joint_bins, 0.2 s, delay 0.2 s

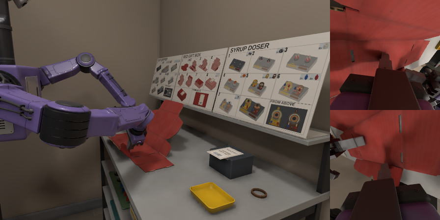R joints 75 49 93 99 -50 -70 51, 491 -85 903, -8 61 -79, 10 -78 -61, 0. L joints 118 12 28 88 14 -32 12, 550 36 876, 8 -55 -83, 10 -83 55, 0. Torso joints 750. Base. Camera 311 -922 1225, 37 91 -18, 93 -38 2

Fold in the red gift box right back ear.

126 127 135 104 141 109 116 1 128 128 128 128 128 128 128 0 128 128 128 128
